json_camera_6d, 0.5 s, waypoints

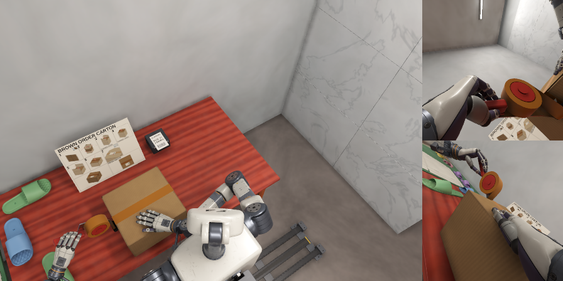R -283 444 1606, -44 39 81, -85 -48 -23, 30, tips 56 104 75, 27 143 97, 4 153 102, -18 145 98, -40 123 85. L -603 437 1445, 16 -63 76, -36 68 64, 17, tips 12 -27 124, 21 -58 125, 4 -59 125, -12 -59 121, -28 -60 110. Base. Camera 1724, 2 -56 -83
{"right": {"position": [-0.283, 0.444, 1.606], "rotation": [-0.299, 0.789, -0.537, -0.848, -0.478, -0.230], "gripper": 0.030, "thumb": [0.056, 0.104, 0.075], "index": [0.027, 0.143, 0.097], "middle": [0.004, 0.153, 0.102], "ring": [-0.018, 0.145, 0.098], "little": [-0.040, 0.123, 0.085]}, "left": {"position": [-0.603, 0.437, 1.445], "rotation": [0.920, 0.374, 0.120, -0.360, 0.683, 0.635], "gripper": 0.017, "thumb": [0.012, -0.027, 0.124], "index": [0.021, -0.058, 0.125], "middle": [0.004, -0.059, 0.125], "ring": [-0.012, -0.059, 0.121], "little": [-0.028, -0.060, 0.110]}, "base": [0.000, 0.000, 0.000]}

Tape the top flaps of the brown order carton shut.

{"right": {"position": [-0.282, 0.448, 1.613], "rotation": [-0.298, 0.789, -0.538, -0.864, -0.462, -0.200], "gripper": 0.015, "thumb": [0.056, 0.104, 0.074], "index": [0.028, 0.139, 0.101], "middle": [0.005, 0.148, 0.108], "ring": [-0.017, 0.141, 0.101], "little": [-0.040, 0.122, 0.085]}, "left": {"position": [-0.610, 0.441, 1.453], "rotation": [0.898, 0.413, 0.153, -0.420, 0.696, 0.583], "gripper": 0.001, "thumb": [0.024, -0.063, 0.110], "index": [0.021, -0.046, 0.121], "middle": [0.004, -0.055, 0.123], "ring": [-0.011, -0.050, 0.116], "little": [-0.028, -0.055, 0.108]}, "base": [0.000, 0.000, 0.000]}
